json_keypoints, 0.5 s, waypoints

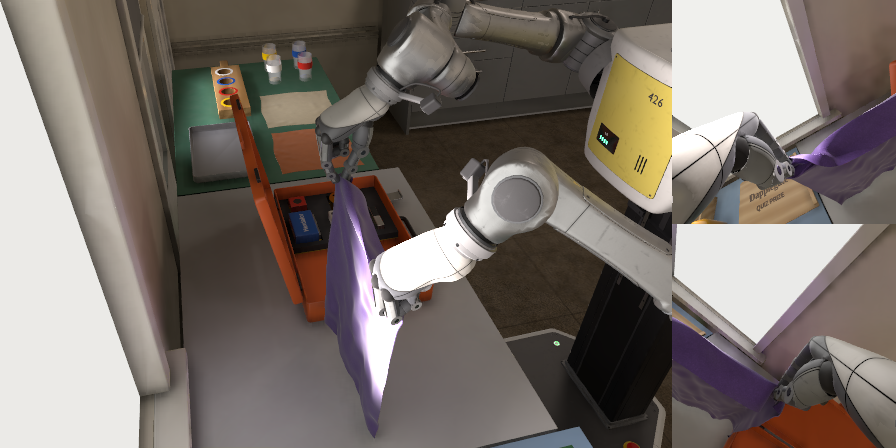R 735 68 426, 1 -9 -100, 100 0 1, 0, tips 18 47 134, 17 62 135, 7 49 68, -11 46 61. L 737 344 392, -1 -14 -99, -100 0 1, 0, tips 18 -47 134, 18 -57 136, 7 -48 68, -11 -47 60. Base. Camera 943 821 938, -20 -76 -62, -97 25 0
{"right": {"points": [734.6, 78.8, 545.2, 725.3, 68.2, 425.6, 745.3, 68.1, 425.7], "thumb": [17.9, 47.0, 134.5], "index": [17.2, 62.4, 134.9], "middle": [7.4, 48.8, 68.0], "ring": [-11.0, 46.2, 60.5]}, "left": {"points": [737.3, 361.0, 510.6, 726.5, 343.7, 392.0, 746.5, 343.6, 391.8], "thumb": [18.0, -47.0, 133.6], "index": [18.1, -57.1, 136.1], "middle": [6.8, -48.4, 67.7], "ring": [-10.6, -46.9, 60.3]}, "base": [0.0, 0.0, 0.000]}

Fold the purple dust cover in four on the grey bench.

{"right": {"points": [734.6, 86.5, 528.2, 725.3, 75.9, 408.6, 745.3, 75.8, 408.7], "thumb": [23.9, 88.8, 109.3], "index": [26.0, 23.3, 111.4], "ring": [-11.0, 45.6, 60.8]}, "left": {"points": [736.6, 366.6, 508.7, 726.1, 351.1, 389.7, 746.4, 351.1, 389.7], "thumb": [23.2, -86.2, 110.0], "index": [27.0, -13.6, 108.3], "middle": [6.8, -48.4, 68.0], "ring": [-10.6, -46.3, 60.4]}, "base": [-0.6, 0.6, -0.001]}
